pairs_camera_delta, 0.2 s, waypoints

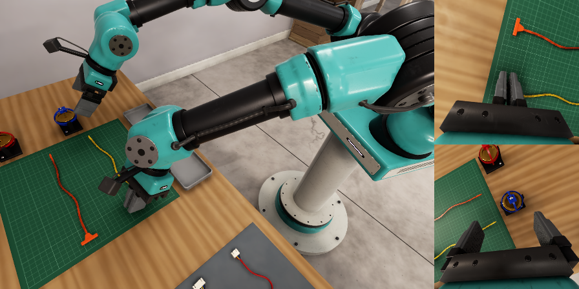R -349 -120 616, -64 67 38, -39 -71 59, 94. L -176 126 512, -45 81 38, -71 -58 41, 6. Camera 1351, 6 -66 -75

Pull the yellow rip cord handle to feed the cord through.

R: position x=+0 y=+0 z=+0 | L: position x=-1 y=-7 z=-10 rotation rx=+2.7 ry=-1.7 rz=+1.7 grip=-6
